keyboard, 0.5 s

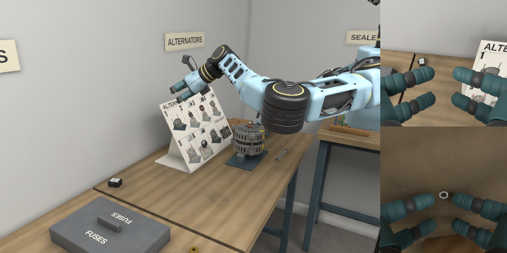R 377 565 1400, -11 99 13, -75 0 -66, 18, tips 18 -17 109, 19 17 109, -19 17 109, -19 -17 109. L -51 234 939, -71 61 34, 43 0 90, 18, tips 19 17 109, 19 -17 109, -19 -18 109, -19 17 108. Base. Camera 565, 0 34 94, 100 0 0

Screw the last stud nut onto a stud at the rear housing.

R> f2 q1 L> x1
